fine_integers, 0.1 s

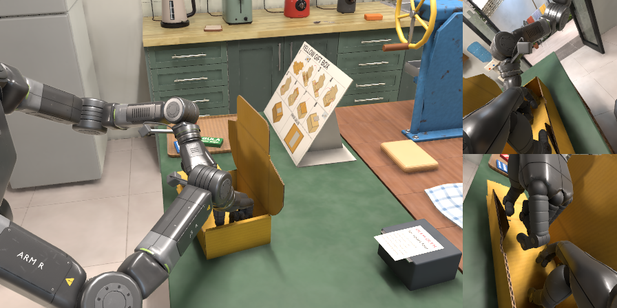R 515 2 17, 0 1 -100, 65 76 0, 48, tips 14 13 124, 24 76 125, 6 76 124, -10 41 62, -21 40 56. L 452 75 69, 2 -17 -99, -12 98 -17, 28, tips 16 -17 106, 16 -77 108, 7 -44 74, -10 -40 66, -21 -39 60. Base. Camera 331 -808 688, 20 85 -49, 97 -25 -3
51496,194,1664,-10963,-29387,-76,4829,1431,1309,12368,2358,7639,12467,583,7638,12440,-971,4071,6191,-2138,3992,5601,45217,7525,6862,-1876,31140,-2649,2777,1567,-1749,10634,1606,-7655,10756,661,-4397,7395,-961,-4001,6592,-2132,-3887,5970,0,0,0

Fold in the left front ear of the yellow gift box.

51327,-62,100,-11005,-29387,-131,3339,1527,2248,12368,2351,7529,12470,581,7542,12445,-972,4120,5972,-2122,3996,5491,46725,8856,9345,-2051,31132,-2650,2809,1658,-1725,10614,1581,-7657,10748,662,-4406,7317,-964,-4073,6560,-2149,-3890,5983,-3,2,-2
